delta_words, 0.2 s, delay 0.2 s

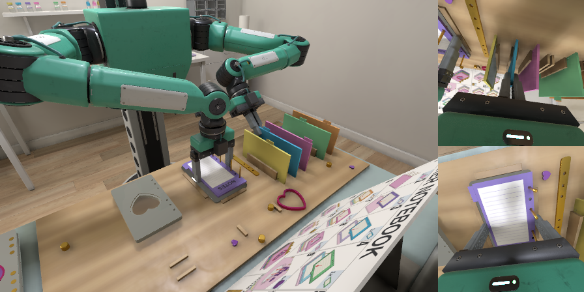R -17 418 514, 0 100 -1, 80 0 60, 96. L 124 357 627, 44 70 -56, 79 0 61, 4. Base. Camera 449, 0 55 84, 100 0 0

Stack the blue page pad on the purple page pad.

R down 5 tipaway 0 open 14 L right 0 ccw 1 close 4 B500500500
